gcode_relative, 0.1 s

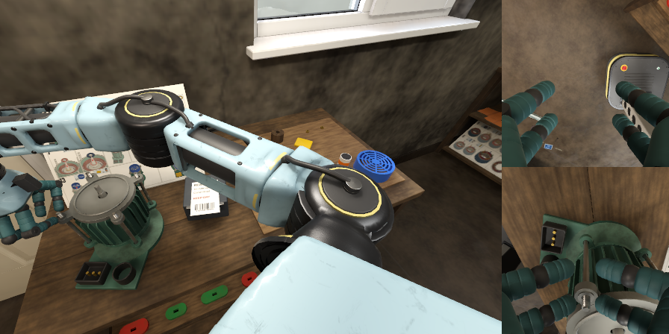R 565 -96 162, -13 -11 -99, 67 -74 0, 16, tips 18 -16 109, 19 16 109, -19 16 109, -19 -16 109. L 303 401 241, 0 0 -100, 0 -100 0, 56, tips 19 36 131, 19 -36 131, -19 -37 131, -19 36 131. Base. Head -62 45. Camera 91 -70 562, 33 -63 -70, -89 -47 0

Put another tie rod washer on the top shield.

T1 G91 G1 X-2.1 Y-2.6 Z11.2 A0.0 B0.0 C0.0 S15.5
T2 G91 G1 X0.0 Y0.0 Z0.0 A0.0 B0.0 C0.0 S56.2
